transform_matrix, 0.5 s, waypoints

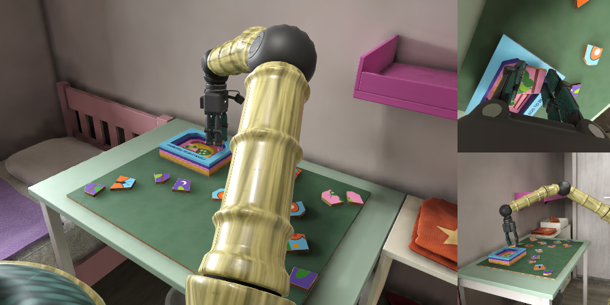R 911 -231 103, -15 -1 -99, -93 34 14, 42. Camera -114 -228 619, 87 -4 -49, -3 -100 2
matrix: -0.332 -0.931 -0.150 0.911 -0.941 0.337 -0.012 -0.231 0.061 0.137 -0.989 0.103; gripper: 0.042

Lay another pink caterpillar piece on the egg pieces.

matrix: -0.646 -0.734 -0.209 0.925 -0.748 0.664 -0.017 -0.191 0.151 0.145 -0.978 0.077; gripper: 0.038
